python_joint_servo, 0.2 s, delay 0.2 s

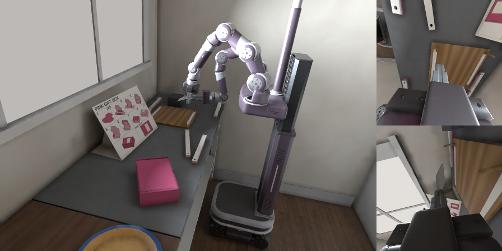R joints 5 43 65 87 -21 -99 86, 484 -147 942, 96 27 -10, -10 0 -99, 0. L joints -16 28 19 101 4 23 101, 462 66 988, 13 -7 -99, 99 -2 13, 0. Torso joints 779. Base. Camera 122 1493 1529, 20 -88 -44, -96 -26 7
right.servo_j([0.088, 0.755, 1.135, 1.521, -0.369, -1.726, 1.504])
right.gripper.move(0.000)
left.servo_j([-0.282, 0.495, 0.340, 1.760, 0.070, 0.403, 1.766])
left.gripper.move(0.000)
torso.move(0.779)
base.move(0.000, 0.000, 0.000)

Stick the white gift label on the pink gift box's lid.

right.servo_j([-0.385, 0.752, 1.179, 1.547, 0.108, -1.813, 1.628])
left.servo_j([-0.282, 0.495, 0.340, 1.761, 0.071, 0.402, 1.764])
